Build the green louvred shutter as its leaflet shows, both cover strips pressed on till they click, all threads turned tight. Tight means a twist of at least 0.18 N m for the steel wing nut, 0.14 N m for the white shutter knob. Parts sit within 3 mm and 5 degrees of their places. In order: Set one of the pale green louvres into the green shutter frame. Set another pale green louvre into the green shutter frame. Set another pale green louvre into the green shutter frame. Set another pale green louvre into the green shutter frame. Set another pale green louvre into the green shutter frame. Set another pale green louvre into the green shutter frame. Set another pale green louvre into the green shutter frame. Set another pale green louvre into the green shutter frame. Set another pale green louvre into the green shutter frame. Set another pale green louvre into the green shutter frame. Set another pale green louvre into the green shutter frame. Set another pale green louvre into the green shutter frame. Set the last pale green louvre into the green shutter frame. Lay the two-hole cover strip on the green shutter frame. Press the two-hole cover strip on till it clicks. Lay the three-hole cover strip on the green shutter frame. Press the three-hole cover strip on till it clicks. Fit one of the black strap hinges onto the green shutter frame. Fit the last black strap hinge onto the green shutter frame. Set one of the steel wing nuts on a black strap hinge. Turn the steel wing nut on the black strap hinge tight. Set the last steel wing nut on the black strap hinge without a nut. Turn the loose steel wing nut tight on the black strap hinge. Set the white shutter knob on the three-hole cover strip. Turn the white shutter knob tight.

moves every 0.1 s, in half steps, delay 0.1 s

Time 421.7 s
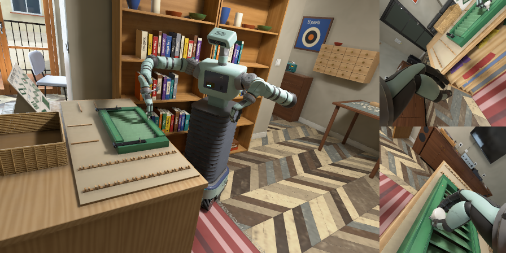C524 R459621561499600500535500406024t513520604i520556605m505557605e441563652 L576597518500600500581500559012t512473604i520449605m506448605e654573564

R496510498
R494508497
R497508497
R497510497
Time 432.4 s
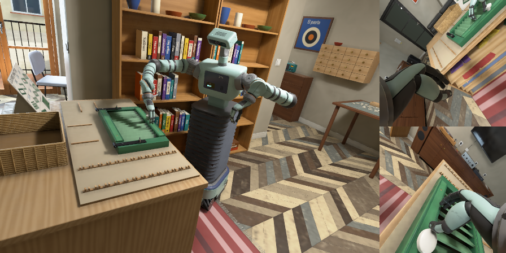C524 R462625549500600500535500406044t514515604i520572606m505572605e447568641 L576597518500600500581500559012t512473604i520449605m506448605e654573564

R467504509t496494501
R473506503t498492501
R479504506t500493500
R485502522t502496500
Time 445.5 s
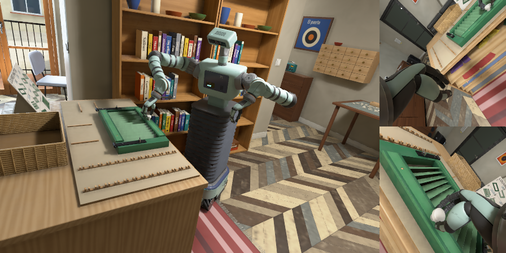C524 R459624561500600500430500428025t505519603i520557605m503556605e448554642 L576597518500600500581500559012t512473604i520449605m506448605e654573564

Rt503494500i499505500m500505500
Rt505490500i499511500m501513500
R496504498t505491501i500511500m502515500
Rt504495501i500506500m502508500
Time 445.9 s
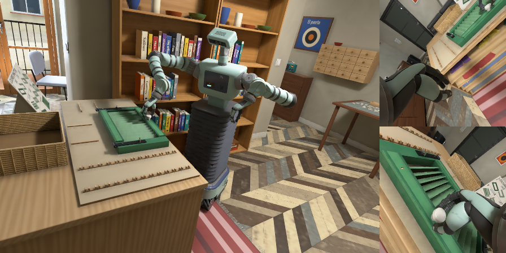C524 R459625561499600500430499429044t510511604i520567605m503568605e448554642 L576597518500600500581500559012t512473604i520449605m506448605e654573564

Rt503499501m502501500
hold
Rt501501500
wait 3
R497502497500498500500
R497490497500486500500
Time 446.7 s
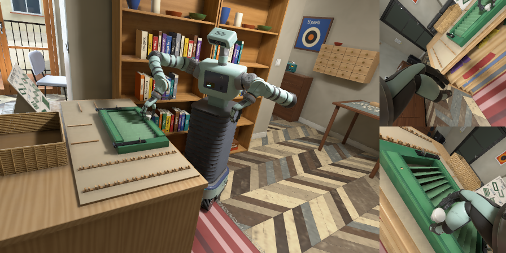C524 R459624561499600500430499428046t512510605i520569605m505569605e448554642 L576597518500600500581500559012t512473604i520449605m506448605e654573564

R497474500501474499500
R497454500501466499500e494464522
R497436503500462500500e493452531
R495426524500468500500
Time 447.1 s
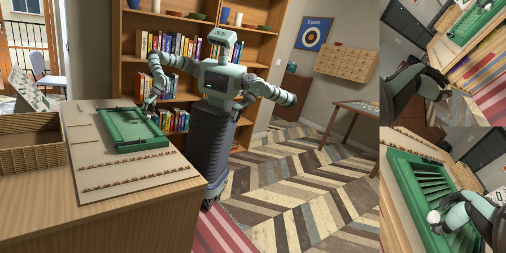C524 R459616561499600500447499415046t512510605i520569605m505569605e445549648 L576597518500600500581500559012t512473604i520449605m506448605e654573564

R493426545501480499500
R491438558501490499500
R492452559
R494466547
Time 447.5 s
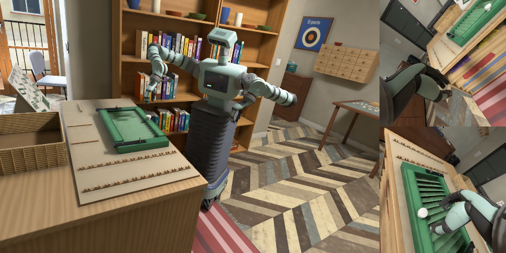C524 R459600572498600499459499409046t512510604i520569605m505569605e441541663 L576597518500600500581500559012t512473604i520449605m506448605e654573564

R493480531
R494494514
hold
R496504498
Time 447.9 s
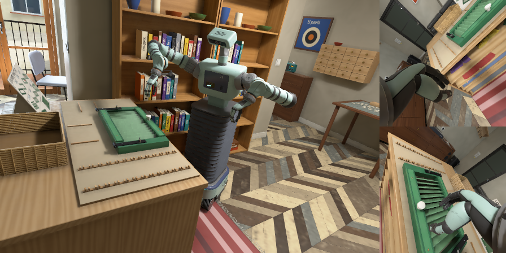C524 R458596578499600500459499409046t512510604i520569605m505569605e440540668 L576597518500600500581500559012t512473604i520449605m506448605e654573564

hold
hold
hold
hold
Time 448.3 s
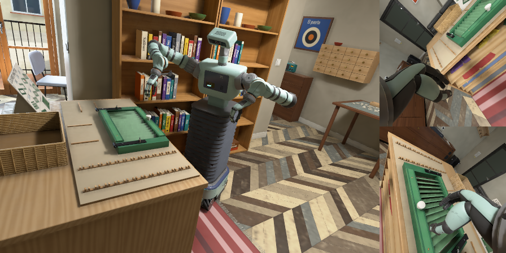C524 R458596578499600500459500409046t512510604i520569605m505569605e440539668 L576597518500600500581500559012t512473604i520449605m506448605e654573564

hold
hold
hold
hold
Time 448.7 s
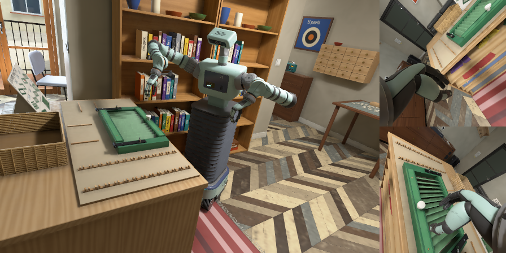C524 R458596578499600500459500409046t512510604i520569605m505569605e440539668 L576597518500600500581500559012t512473604i520449605m506448605e654573564

done
